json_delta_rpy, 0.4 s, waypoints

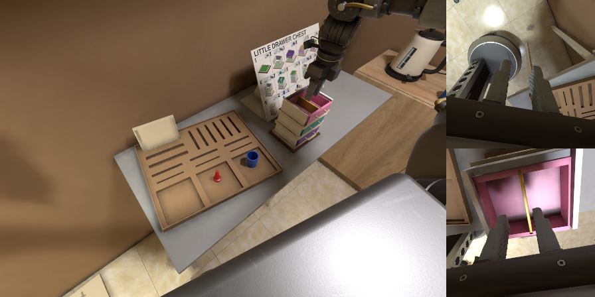R 496 -539 214, 0 0 -100, 25 -97 0, 31. L 398 384 348, 0 0 -100, 87 -50 0, 26. Base. Camera 117 -32 641, 55 -26 -79, -42 -91 0

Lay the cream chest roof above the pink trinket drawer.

{"right": {"position": {"x": 35.8, "y": 82.3, "z": 15.4}, "rotation": {"roll": 1.1, "pitch": -1.0, "yaw": 14.6}, "grip": 0.54}, "left": {"position": {"x": 0.8, "y": 0.4, "z": -0.4}}}
